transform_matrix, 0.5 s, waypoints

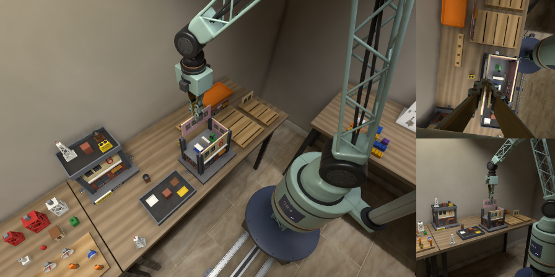R 333 -511 265, 0 0 -100, -19 98 0, 5. Base. Camera 640 36 930, -33 -49 -80, -83 55 1
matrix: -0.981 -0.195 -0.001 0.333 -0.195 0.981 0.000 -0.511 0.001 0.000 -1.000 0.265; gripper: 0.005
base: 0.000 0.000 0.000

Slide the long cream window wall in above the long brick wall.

matrix: -0.981 -0.195 -0.001 0.333 -0.195 0.981 0.000 -0.511 0.001 0.000 -1.000 0.254; gripper: 0.000
